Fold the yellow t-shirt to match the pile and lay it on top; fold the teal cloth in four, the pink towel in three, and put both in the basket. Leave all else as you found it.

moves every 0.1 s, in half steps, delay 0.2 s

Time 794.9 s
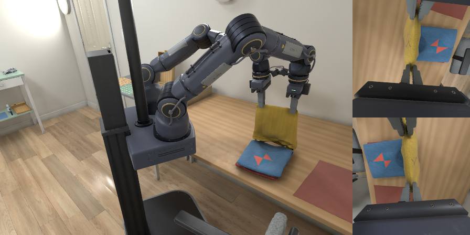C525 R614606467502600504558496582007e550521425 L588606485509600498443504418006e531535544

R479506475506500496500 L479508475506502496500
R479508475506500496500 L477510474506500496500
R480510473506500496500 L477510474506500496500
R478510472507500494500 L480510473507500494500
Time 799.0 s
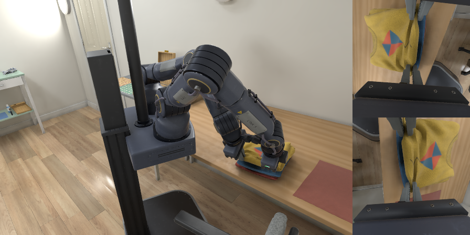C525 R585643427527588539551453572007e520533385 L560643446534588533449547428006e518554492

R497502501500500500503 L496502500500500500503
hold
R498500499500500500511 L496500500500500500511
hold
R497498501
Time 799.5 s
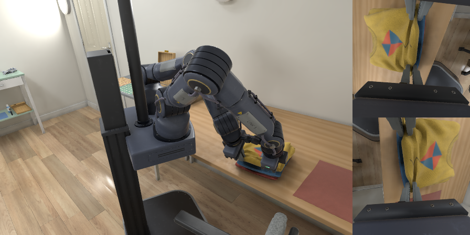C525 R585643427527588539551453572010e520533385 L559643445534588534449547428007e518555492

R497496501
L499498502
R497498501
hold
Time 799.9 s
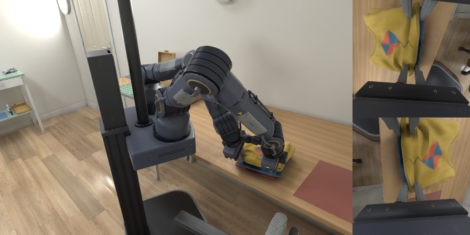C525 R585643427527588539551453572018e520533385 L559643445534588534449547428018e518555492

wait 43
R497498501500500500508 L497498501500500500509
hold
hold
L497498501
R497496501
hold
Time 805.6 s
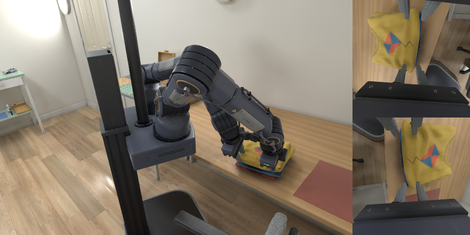C525 R583637424527588539551453572026e513532383 L557637442534588534449547428027e516552490

R496478509487500509506 L493478515488500508505
R501464518484500510500 L490466531484500510500
R502450525484500510500 L488452545484500510507e526442576
R500440533484500510500 L487440556486500511500e523438588
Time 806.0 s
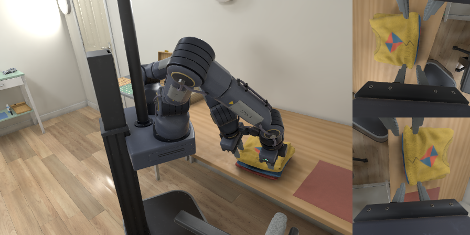C525 R582633423524591534552458574032e512526387 L555633442531590529448542426027e517548494

R502432538484500510503 L484430563486500511508e515434595
R503426541486500511500 L481426569486500511500
R505424542486498511500 L482424571486500511500
R505424542484498510500 L483424569486500511500
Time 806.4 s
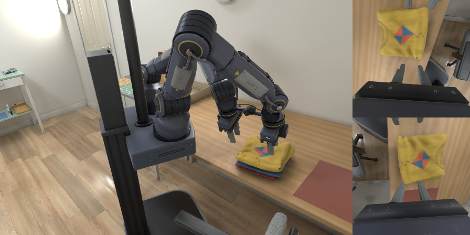C525 R583618431516596522555473579035e514511403 L552618455523596517444527422035e522530518

R504426539484500510504 L484426568485500513504
R502434534486500511500 L484434559483500512500
R500448529486500511500 L486446549486500511500
R500460520484500510500 L488460534486502511500e492492565
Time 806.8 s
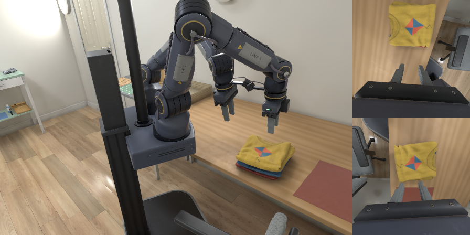C525 R584604439509599512556485581039e514506411 L550604468516598507443515420039e520521535

R499474513487500509500 L493474521486500511500e499502550
R497486505493500506500 L495486511e501504527
Le501500507
L496498500500500500500
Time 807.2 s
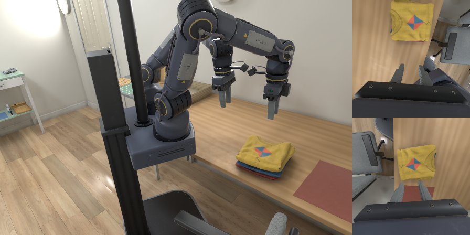C525 R584595443501600501557498582039e518507412 L548595476508600496442501419039e517518550

hold
hold
hold
B498502504
B491509514
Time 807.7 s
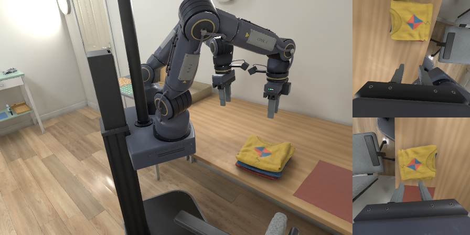C525 R584595443500600501557499582039e518507412 L547595476507600495442500419039e517518551

R497496503498500499500 B481519529
B471527544
B462534557
B458538563
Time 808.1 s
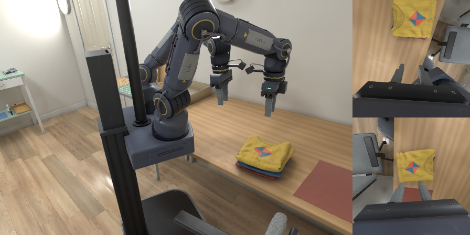C525 R582595450500600501554499584039e516507417 L544595482507600496445500416039e510518555

B454541568
R498500499 B454541569
B458538563
B464533554
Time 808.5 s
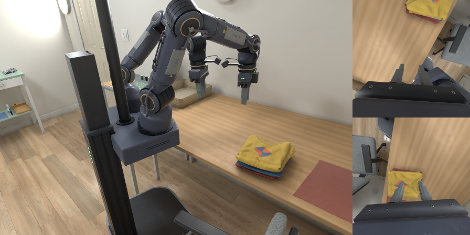C525 R562595485500600500535500594039e504507441 L518595508508600497464500407039e465518574

B470528545
B481518530
B491509515
hold
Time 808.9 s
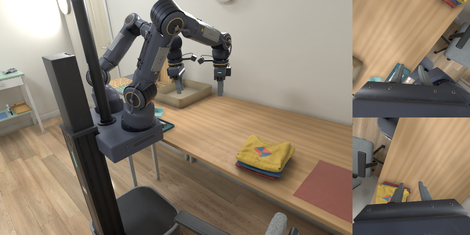C525 R543595507501600500520500598039e494507453 L496595523509600498479500402039e438518579

hold
hold
hold
R489498504500512500500 L491498505500502500500
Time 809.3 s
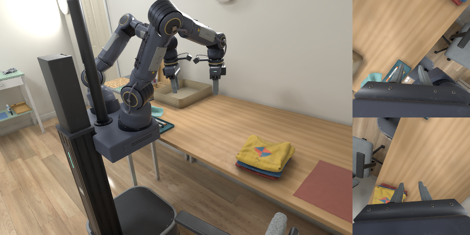C525 R542595509500600500518500598039e494507454 L495595524509600499480500402039e437518580

R487500509500522500500 L490500513
R481502518500526500500 L484504526501504503500
R474504523500526500500 L480506535501504503500
R466508531500528500500 L474508545501504503500
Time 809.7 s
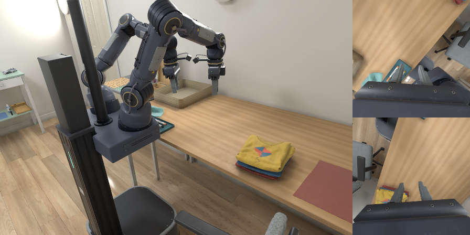C525 R540595510500600500529500596039e494506455 L493595526508600499479500402039e435518582

R461510537500528500497 L468508554501504503497
R453510544500526500500 L464512563501504503500
R449512547500526500500 L463514566501504503500e459500545
R448514551500526500500 L460514572
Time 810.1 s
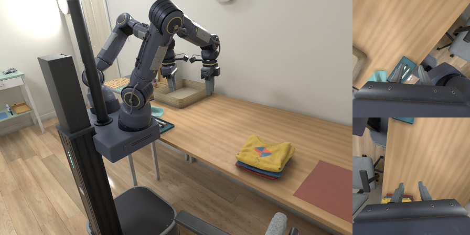C525 R533597517500600500548500588039e496507457 L488597536506600499476500403039e428516589

R444514554500526500500 L458516577501504503500
R440516558500528500500 L456516581501504503500
R437518559500528500500 L453518582501504503500
R437518559501528498500 L453520582501504503500e443502537
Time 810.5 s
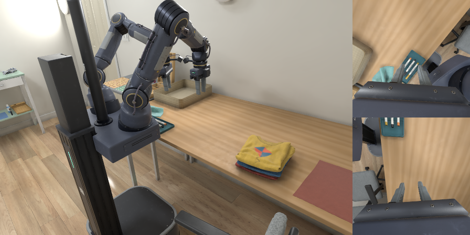C525 R524600527500600500562500579036e499508461 L481600550505600499473500404036e420516596

R441518556501528498497 L457520579501504503497e446506535
R441520556502526501500 L458520575501502503500
R442522554502526501500e533520557 L457520573501502503500
R446520550500526500496 L460520567501504503500
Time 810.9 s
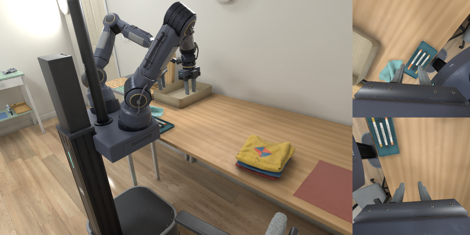C525 R509605542501600500578500562036e508511474 L471605570502600499470500405036e405516605

R449520547500528500500 L462522562501504503500
R450524545500526500500 L466524559501504503500
R450528545502526501500 L467528557
R447532548502524501500 L465534556500504500500
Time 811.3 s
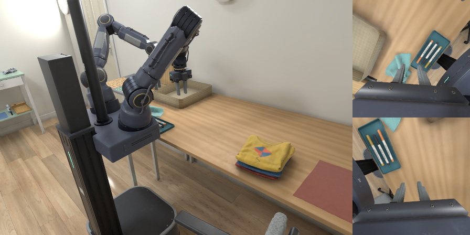C525 R500609551500600500588500548032e512514484 L464610583501600500468500405033e397516608

R442536548500524500500 L464538558501504498497e466518522
R440544549500524500500 L462544562
R440548549502524501500 L462548562500502500500
R440548549503524499500e486532586 L463550560500504500497
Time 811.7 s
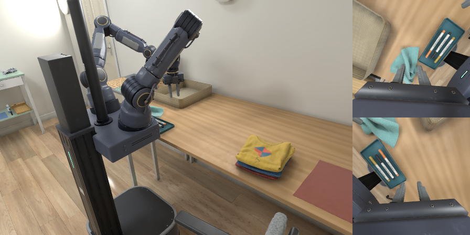C525 R487618563500600499596500528032e512519504 L455618597501600500465500406033e389520613

R438550548501524498497 L464550558502504501500
R439550547500526500500 L465550556502504501500
R445548543502526501500 L467548553
R449544538502524501500 L469544547500504500500
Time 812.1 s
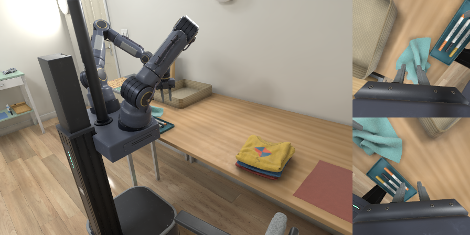C525 R474629574501600499599499511032e507526523 L448629611500600500463500407030e384525618

R456540533502524501500 L475540539
R462534529502524501500 L478534534503504499500e485528517
R469526523500524500500 L483526527
R478518514500524500500 L487518518500502500500
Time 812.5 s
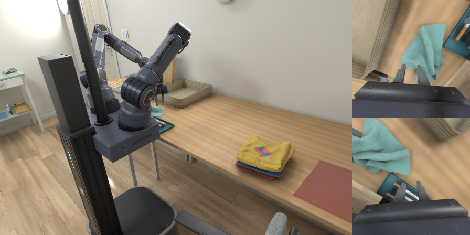C525 R464638582500600500600500494029e502531533 L442638620500600499461499408030e382530621

R485512508502522501500 L492512512500504500500
R493506501502514501500
hold
hold
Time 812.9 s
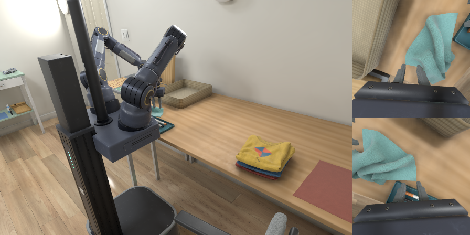C525 R459643586500600500597500476029e497533539 L439643625500600499459500409030e380533623

hold
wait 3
R502498496 L502498496
hold
hold
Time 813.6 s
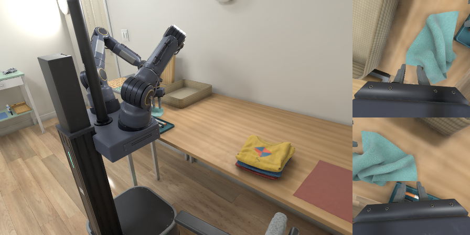C525 R459643586500600500597500475029e496533540 L439643625500600500458500409030e380533623

hold
R499508497 L499506497
R501518498 L499516497
R500528500e502522514 L500528496
R502534501e501526516 L498534495
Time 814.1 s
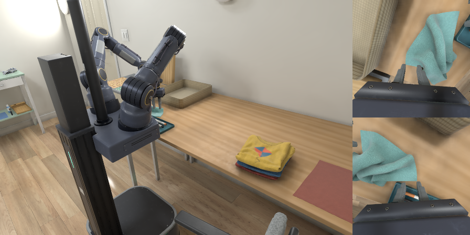C525 R459645586500600500597500475029e496534540 L439645625500600500458500409030e380535624

R500536500e499526517 L497534497
R500532500e497522516 L499532497
R499524497e497516512 L499524497
R501518498e498514508 L499518497
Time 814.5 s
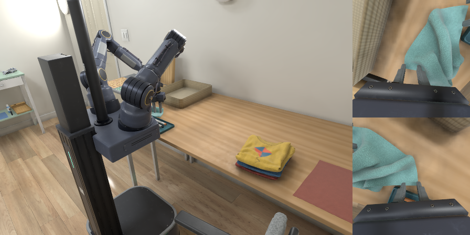C525 R459652587500600500597500474029e496539544 L439652625500600500458500409030e383539626

R501516498e498514508 L501514498
R501514498e499512506 L501514498
R499510497e500508504 L499510497500500500497
R499506497e500506504 L499506497500500500496
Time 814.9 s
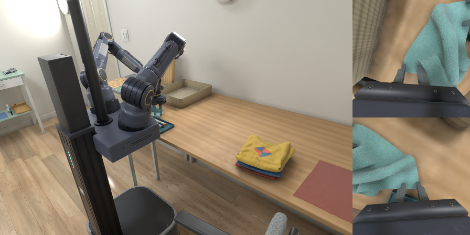C525 R459656587500600500597500475029e496541545 L439656625500600500458500409030e384541627

Re500508504 L499506497500500500509
hold
hold
R499504497500500500494 L501504498500500500497
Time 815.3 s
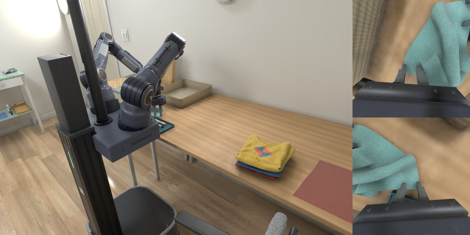C525 R459657587500600500597500475029e496542546 L439656625500600500458500409026e384542628

hold
hold
hold
hold
R502504496
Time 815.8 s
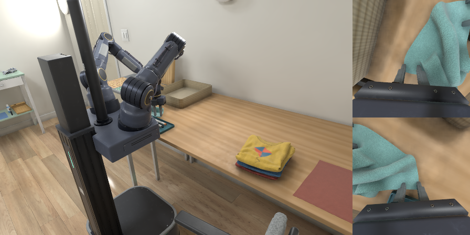C525 R459657587500600500597500475024e496542546 L439656625500600500458500409028e384542628

R502504496500500500496 L499504497500500500496
hold
hold
hold
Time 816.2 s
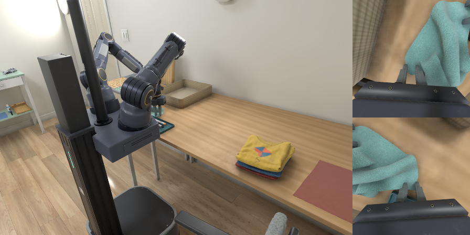C525 R459656587500600500597500475020e496542546 L439656625500600499458500409020e384542628

R500504496498500499495 L498504499502500501495
hold
hold
hold
R502504496500500500496 L499504497500500500495
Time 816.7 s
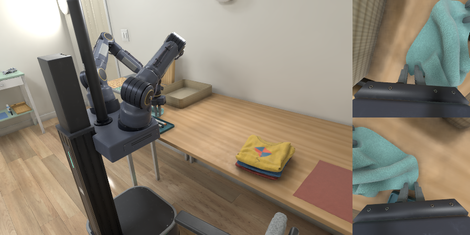C525 R459656587500600500597500475016e496542546 L439656625500600500458500409016e385542628

hold
hold
hold
R499506497500500500494 L498506499500500500494
R499506497500500500494 L498506499500500500494
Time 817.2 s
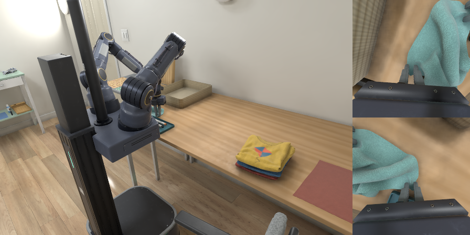C525 R459656587500600500597500475012e496542546 L439656625500600500458500409012e384542628

hold
hold
hold
R502504496500502500490 L499506497500498500490
hold
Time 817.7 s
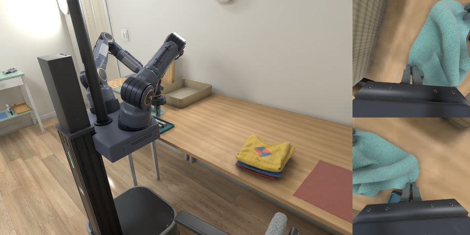C525 R459656587500600500597500475005e496542546 L439656625500600500458500409005e384542628

L499504497500500500500
hold
hold
hold
hold
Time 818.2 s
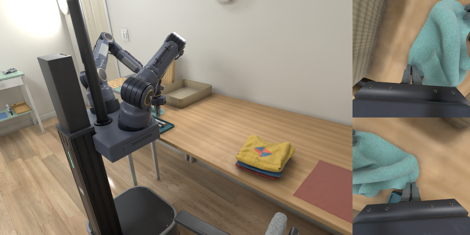C525 R459656587500600500597500474004e496542545 L439656625500600500458500409004e384542628

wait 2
R502500496498494499500 L499500497500502500500
R503492497498486499500 L499492497500504500500
R507478499501482498500 L497478497500504500500
R509462500501480498500 L498462495500506500500
R511452501500478500500 L496454494500506500500
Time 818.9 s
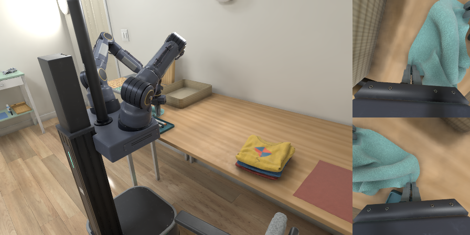C525 R460655587500600499598500481004e496542545 L439655625500600500457500410004e384541627

R511452501499478502500 L498452495500506500500
R511460501500480500500 L497458497500506500500
R508468502500480500500 L499468497500506500500
R504480500500482500500 L500482496500504500500
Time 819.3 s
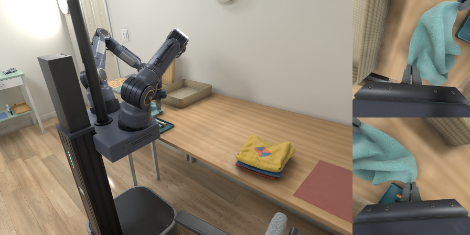C525 R462646587500600500600500496004e499538541 L439646624500600500453500412004e381535624

L500490496
hold
hold
hold
